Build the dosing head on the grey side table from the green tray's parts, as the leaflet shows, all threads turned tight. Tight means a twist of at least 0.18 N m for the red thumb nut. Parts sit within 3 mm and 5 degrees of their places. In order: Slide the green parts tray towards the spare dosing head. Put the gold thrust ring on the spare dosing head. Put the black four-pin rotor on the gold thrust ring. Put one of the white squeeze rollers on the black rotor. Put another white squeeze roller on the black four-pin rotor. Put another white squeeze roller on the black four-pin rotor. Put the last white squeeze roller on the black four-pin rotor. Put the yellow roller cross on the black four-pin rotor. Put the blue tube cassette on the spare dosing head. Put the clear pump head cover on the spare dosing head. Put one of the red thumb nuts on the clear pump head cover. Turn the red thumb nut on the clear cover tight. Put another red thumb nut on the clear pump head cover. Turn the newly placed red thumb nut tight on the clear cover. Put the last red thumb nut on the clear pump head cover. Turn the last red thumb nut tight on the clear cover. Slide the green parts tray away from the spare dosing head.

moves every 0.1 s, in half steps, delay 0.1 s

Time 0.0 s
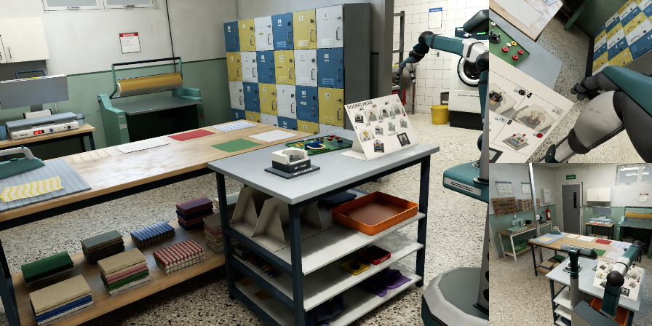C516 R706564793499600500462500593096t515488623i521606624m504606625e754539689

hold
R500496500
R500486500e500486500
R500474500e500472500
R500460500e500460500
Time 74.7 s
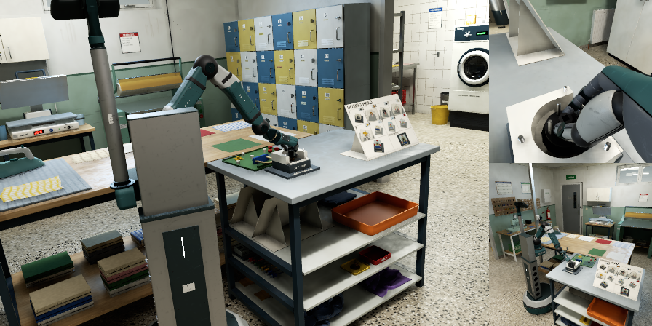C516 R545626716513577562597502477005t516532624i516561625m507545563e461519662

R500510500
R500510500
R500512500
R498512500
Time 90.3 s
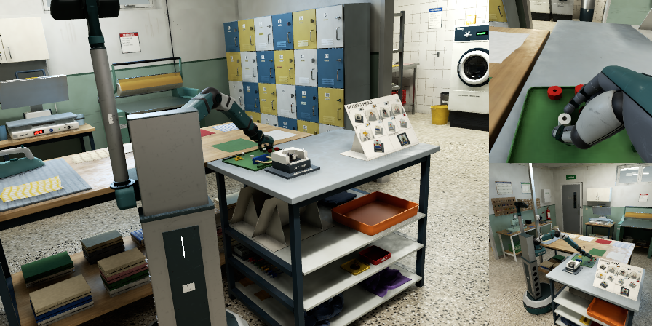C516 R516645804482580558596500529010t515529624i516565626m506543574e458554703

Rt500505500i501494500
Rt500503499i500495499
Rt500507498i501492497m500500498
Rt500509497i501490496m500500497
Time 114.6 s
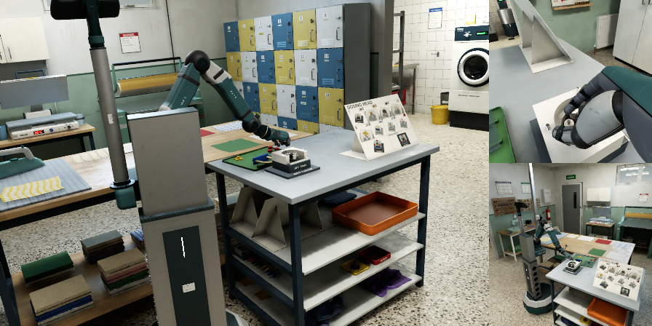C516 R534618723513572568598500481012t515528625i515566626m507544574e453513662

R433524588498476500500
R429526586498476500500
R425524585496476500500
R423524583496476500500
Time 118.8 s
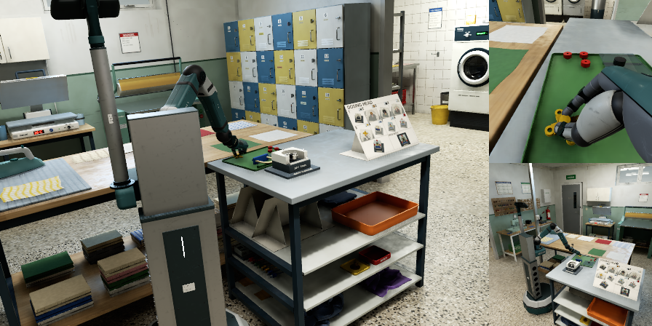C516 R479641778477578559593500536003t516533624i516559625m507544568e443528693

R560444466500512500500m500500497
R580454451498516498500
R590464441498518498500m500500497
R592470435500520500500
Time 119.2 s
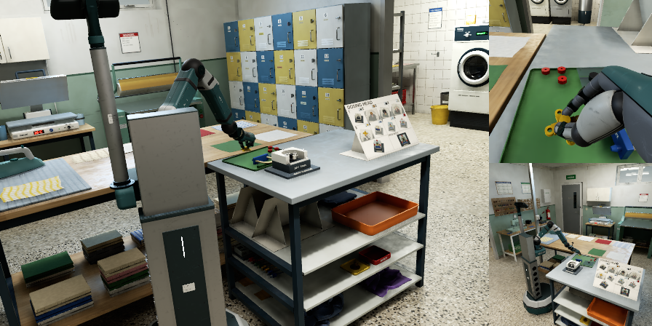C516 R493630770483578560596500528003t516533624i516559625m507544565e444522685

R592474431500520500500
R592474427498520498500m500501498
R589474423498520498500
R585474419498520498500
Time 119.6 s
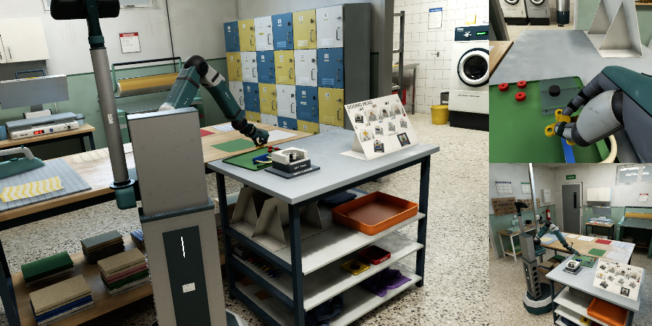C516 R512624756492578562599499513003t516533624i516559625m507545563e449518677

R581474415500520500500
R577474413500520500500
R573472412498520498500
R571474408498520498500
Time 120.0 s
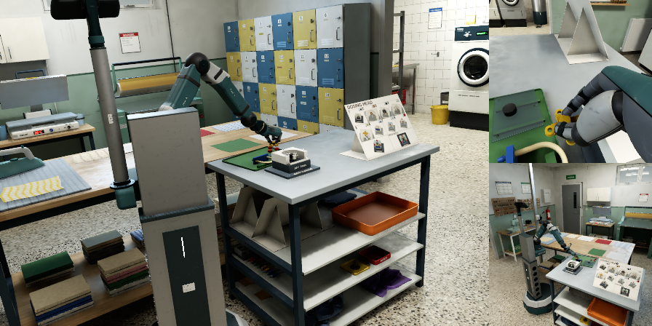C516 R528619740502579562600499499004t516533624i516559625m507545562e451516669

R565478408498520500500
R559488412498520500500
R548504426500516498500
R536522444500512498500
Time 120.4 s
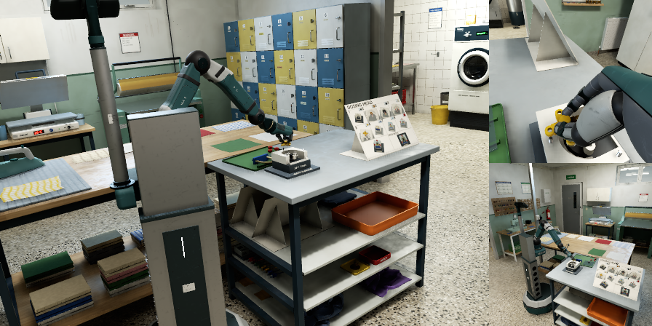C516 R541615722510579560599499485004t516533624i516559625m507545562e453514661

R520532466
R508534486
R502522496
hold
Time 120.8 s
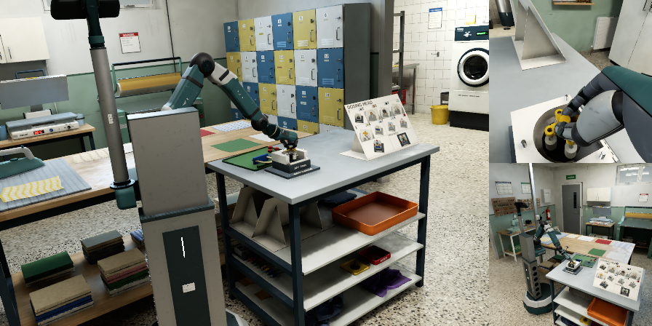C516 R545622716513579560598498481004t516533624i516559625m507545562e457516660

R500500498500500500500
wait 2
R500504500500502502500
R500508502502502502500
R500510502
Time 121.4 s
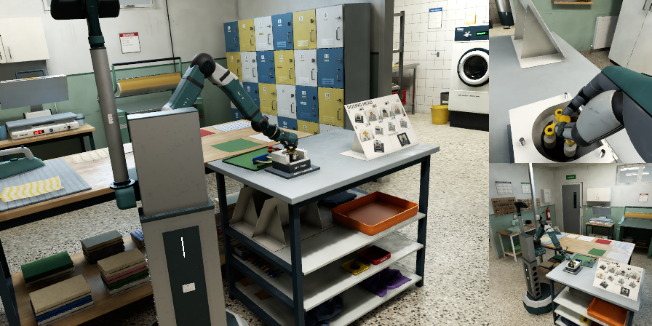C516 R545622716513579560598498481004t516533624i516559625m507545562e458516661

R500510500
R500510500
R500510500
hold
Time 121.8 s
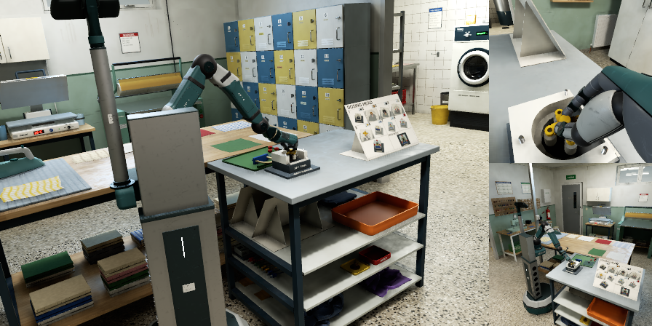C516 R545624716513579560598499480004t516533624i516559625m507545562e459518661

R500502500
hold
hold
Rt501505499i500495499
Rt501500500i500499500
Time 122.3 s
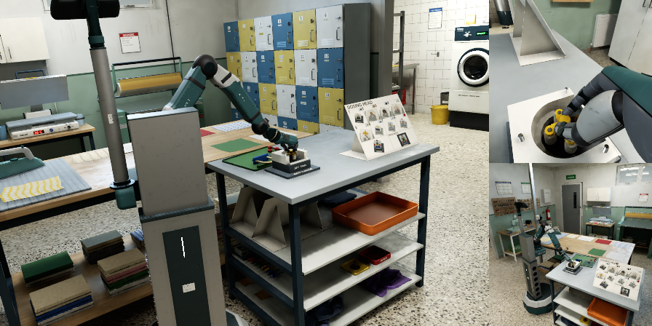C516 R545625716513579560598499480004t516533624i516559625m507545562e460518662

Rt500498500i500502500
Rt500497500i500503500
hold
hold
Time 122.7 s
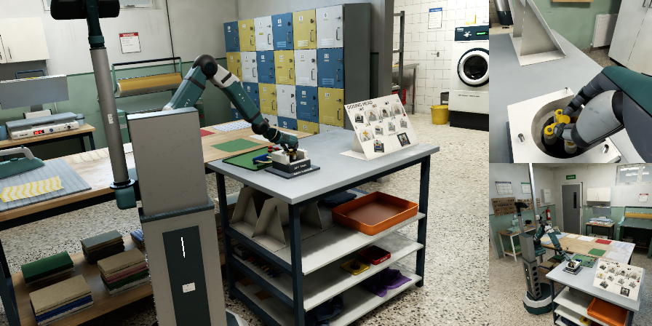C516 R545625716513579560598499480007t516531624i516561626m507545562e460518662

Ri500502500m500499505
Rm500499504
R500490500t499500500m499499507
R500474502m499500504
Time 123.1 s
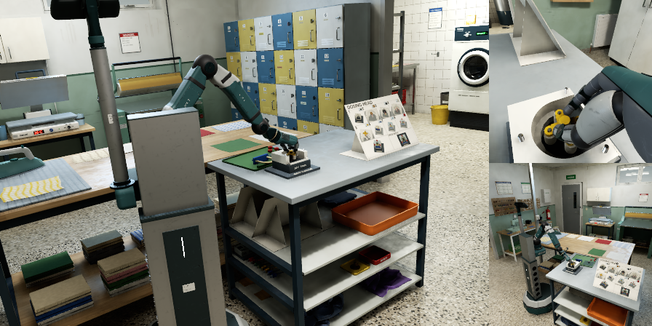C516 R545625716513579560598499480009t516530624i516564626m507544566e460518662

R494464520496494500500
R488464546492484498500m500500502
R480474572486476496500m500500502
R473488590484470496500m500500502
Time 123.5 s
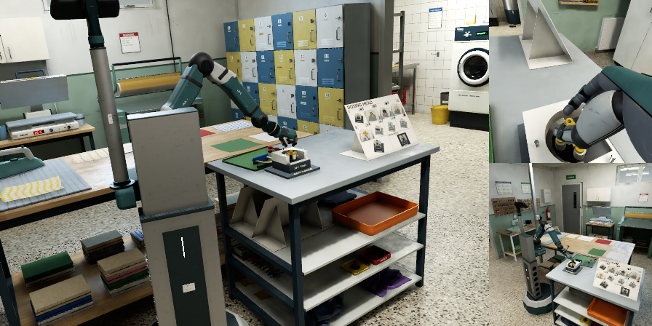C516 R543618722510581558599497487009t515530624i516564626m506544570e457516661

R467498600482466496500m500500502
R461502604482466494500m500500502
R457504604484464494500m500500502
R451506602484466492500m500500502
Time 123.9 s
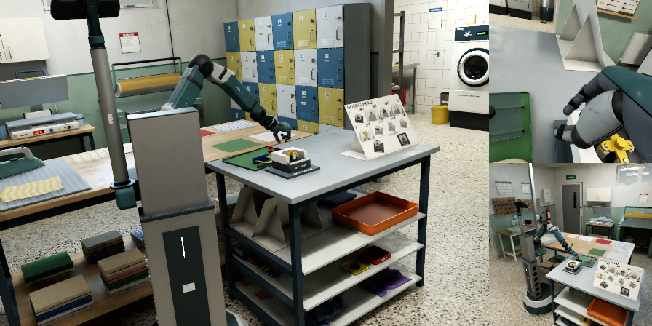C516 R536618742500588548599494512009t515530624i516564626m506543573e455518668

R447504600484464492500
R445504598484464492500
R441504598486466492500
R437506596486466492500
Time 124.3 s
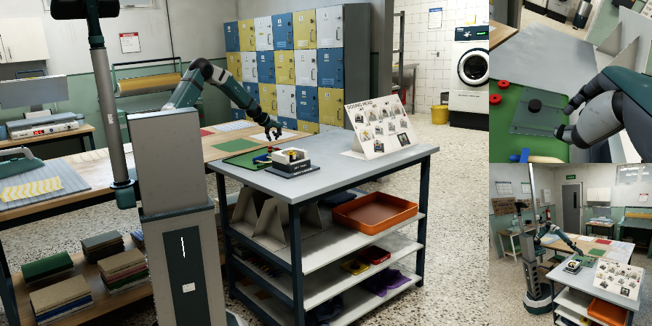C516 R525619761494593536592491538009t515530624i516564626m506543574e454521677

R433506594486464492500
R429506592486464490500
R425506591486464490500
R421504589488464490500
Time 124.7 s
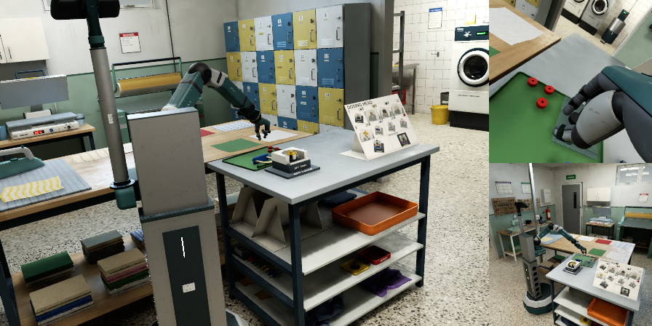C516 R511621780493597524579491561009t515530624i516564626m506543574e451526686

R417504587488466490500
R415506585488464490500
R411506581488464490500
R407506579490464490500
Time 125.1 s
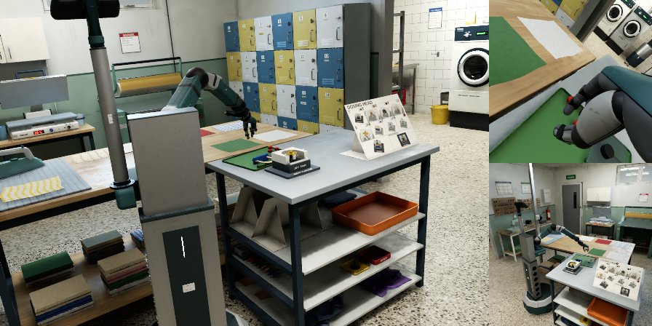C516 R495622797495599513560492580009t515530624i516564626m506543574e446531695

R404506575490464490500
R402506573490464488500
R400506569492464488500
R398504565492466488500
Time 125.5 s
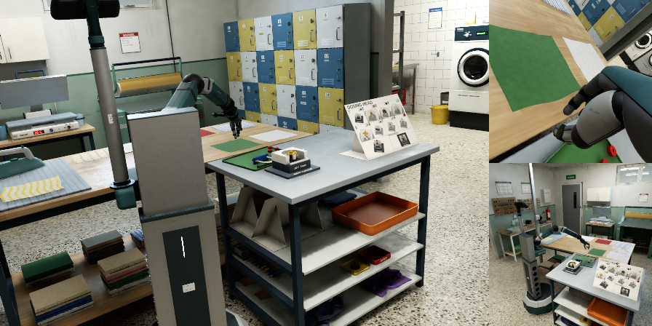C516 R475624811501600505537495593009t515530624i516564626m506543574e440538703

R402504557492468490500
R410506549494470490500
R422506541496476492500
R436502530496480494500
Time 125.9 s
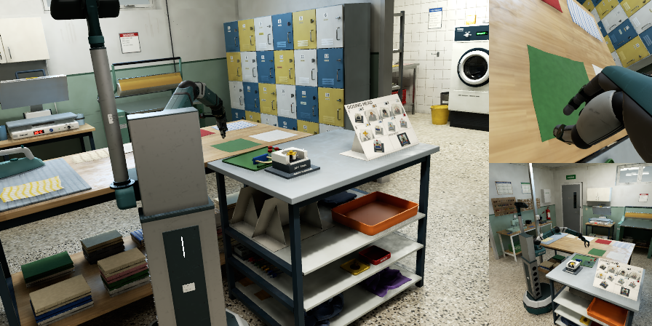C516 R457625822508600500515499599009t515530624i516564626m506543574e432546710

R456502520496486496500
hold
R494500502
hold
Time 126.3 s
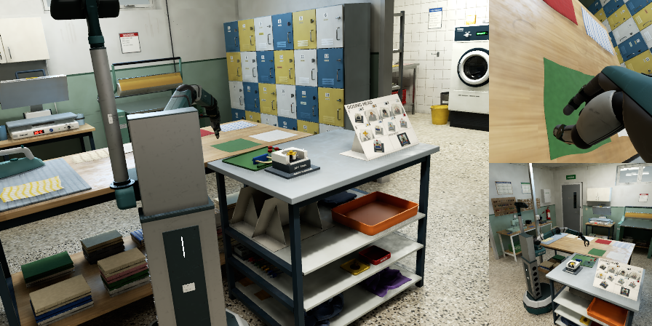C516 R450625826510599499507501600009t515530624i516564626m506543574e429550713

hold
hold
hold
B498500503
B494500507
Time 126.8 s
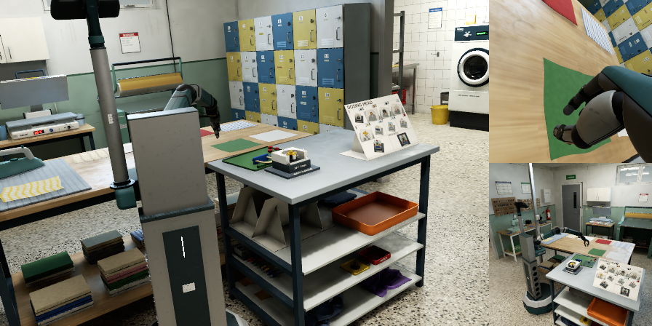C516 R449625826510599499507500600009t515530624i516564626m506543574e429550713

B489500513
B484500519
B480500525
R498500500 B476499530
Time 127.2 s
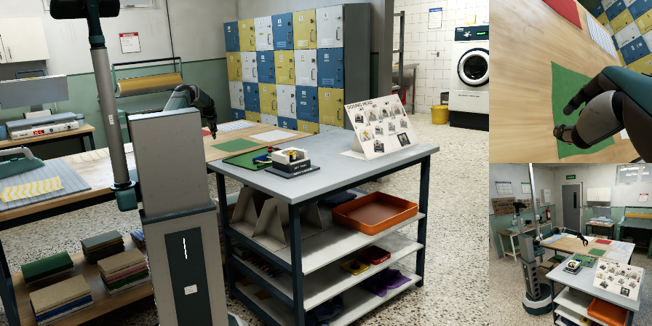C516 R444625822510599499503500600009t515530624i516564626m506543574e427550710

B471499535
B467499539
B462498543
R500498498 B459498549
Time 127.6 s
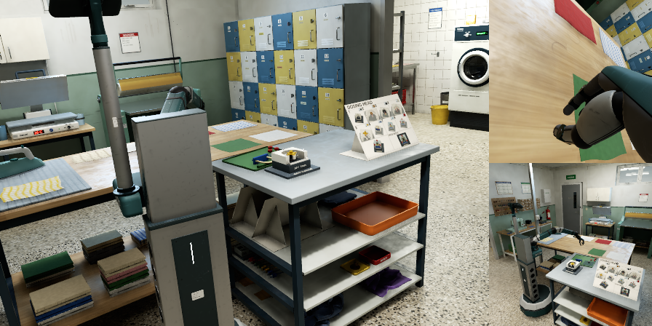C516 R428625812510599500493500600009t515530624i516564626m506543574e423550700

R498498498 B455498552
B451497556
R500500500 B447497561
B444496564
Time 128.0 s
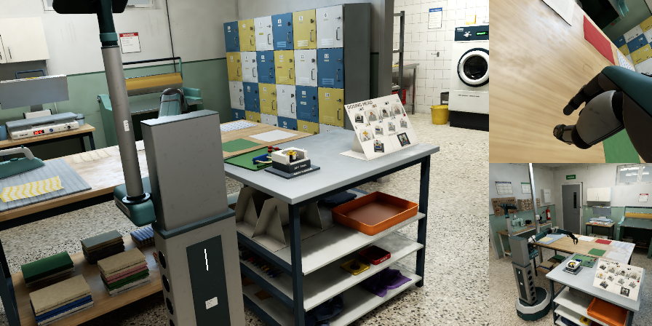C516 R406625794510599502478500598009t515530624i516564626m506543574e419550683

B441496566
R498500500 B438496570
B435495572
B432495576
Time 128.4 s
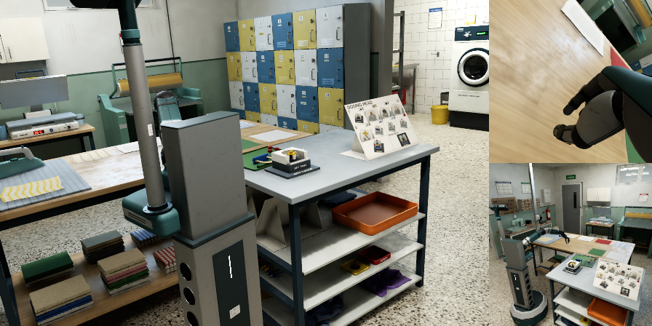C516 R383625765509599504459500591009t515530624i516564626m506543574e417550660

B430494578
B429494579
B427494582
R500500500 B425494582
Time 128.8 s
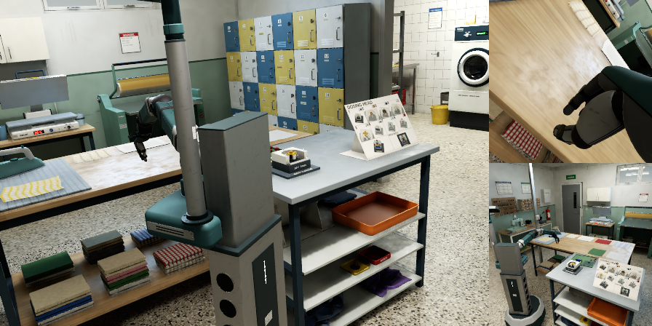C516 R363625726508599506439500579009t515530624i516564626m506543574e420550632

B423493585
B423493586
B422493586
B421493586
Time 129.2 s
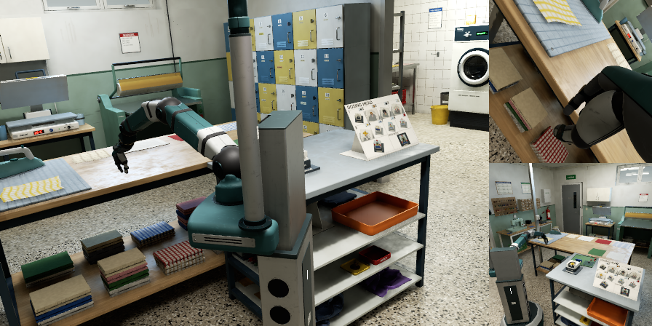C516 R352625680507599508421500562009t515530624i516564626m506543574e432550604

B421493587
B421493587
R498502500 B421493588
B422493587
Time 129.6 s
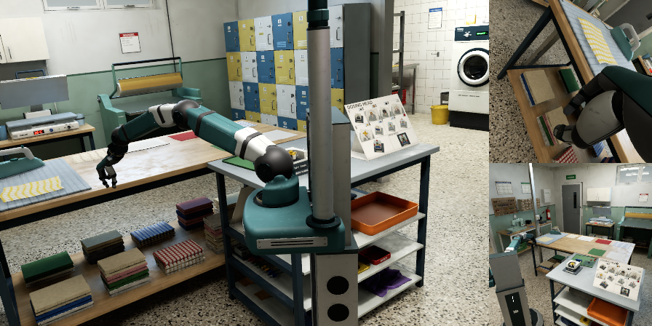C516 R354625632504599509408500539009t515530624i516564626m506543574e450550579

B423493586
B424493584
B425493582
B427493580
